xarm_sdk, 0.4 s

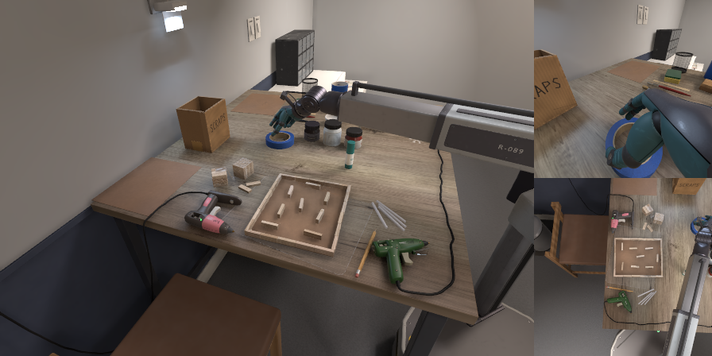R 492 -784 65, 57 -24 -78, -39 -92 0, 60, tips 15 10 122, 24 85 123, 6 85 123, -9 31 78, -18 32 70. Camera 890 181 549, -29 -77 -56, -92 38 -5
arm.set_servo_cartesian([492.1, -783.6, 65.1, -180.0, -38.5, -23.0])
arm.set_gripper_position(549)
arm.move_thumb(15.2, 10.0, 122.2)
arm.move_index(23.7, 85.1, 123.1)
arm.move_middle(5.9, 85.2, 122.8)
arm.move_ring(-8.6, 31.4, 78.4)
arm.move_little(-18.5, 32.0, 70.3)

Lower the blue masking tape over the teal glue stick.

arm.set_servo_cartesian([480.3, -807.8, 67.6, -180.0, -38.8, -2.2])
arm.set_gripper_position(550)
arm.move_thumb(15.2, 9.9, 122.2)
arm.move_index(23.7, 85.0, 122.6)
arm.move_middle(6.4, 85.3, 122.9)
arm.move_ring(-8.7, 31.5, 77.8)
arm.move_little(-17.5, 32.5, 69.8)
